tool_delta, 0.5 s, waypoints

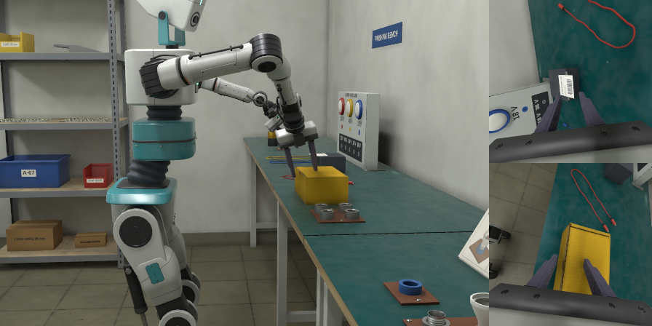R 202 297 1783, 23 89 40, 96 -27 7, 66. L 246 260 2313, 69 72 5, -71 69 -12, 44. Base. Camera 393, 0 15 99, 100 0 0

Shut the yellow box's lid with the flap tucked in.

R495495511504499501499 L485506517501499507500 B500500500
